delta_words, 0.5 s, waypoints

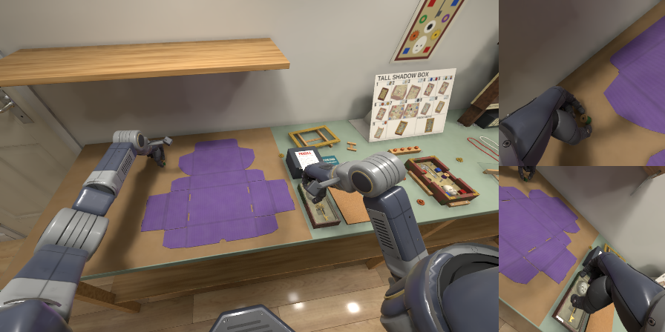R 181 475 332, 0 100 0, -31 0 95, 24, tips 15 19 124, 15 74 125, 7 43 74, -10 40 66, -21 39 59. L -373 595 576, 1 100 0, 17 0 -99, 14, tips 15 -26 124, 15 -67 125, 7 -43 74, -10 -40 66, -22 -39 60. Base. Camera 619, 0 74 68, 100 0 0

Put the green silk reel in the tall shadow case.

R open 1t500500500i500499500m500500500r500500500l500500500 L right 0 close 8t500494500i500505500m500500499r500500499l500500500
